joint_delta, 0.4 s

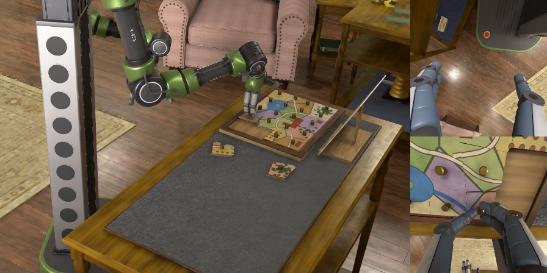R joints -23 7 99 29 -78 134, 496 9 843, 0 0 -100, -34 -94 0, 2, tips 0 -10 146, 12 10 147, -12 9 147. L joints 0 -46 122 0 -107 0, 128 221 738, 16 0 -99, -99 0 -16, 126, tips 0 75 145, 12 -74 147, -12 -74 147. Torso joints 634. Base. Camera 345 -1796 1826, 0 85 -52, 100 4 6

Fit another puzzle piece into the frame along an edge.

R501500488502509493501t500498499i500501499m500502499 B500500500
